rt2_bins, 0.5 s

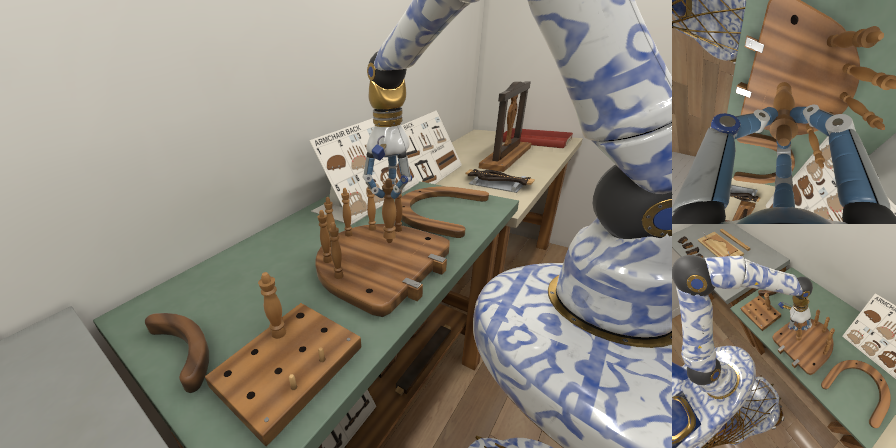R 488 -69 227, 0 1 -100, 99 -14 0, 19, tips 0 -17 146, 15 8 146, -16 9 145. Base. Camera 85 533 537, 61 -64 -47, -75 -65 -9

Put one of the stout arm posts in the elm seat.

0 112 37 124 129 128 126 248 128 128 128 128 128 128 128 128 128 128 128 128
